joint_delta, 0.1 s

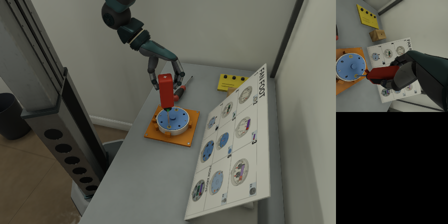R joints 35 71 137 -72 -38, 327 -200 230, -5 -42 -90, 99 -10 0, 37, tips 20 19 124, 24 71 125, 6 72 125. Torso joints 956. Base. Camera 248 -704 632, 11 69 -71, 98 -21 -5

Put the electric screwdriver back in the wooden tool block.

R495527501441431485t502514497i499492498m500494498 B500500500
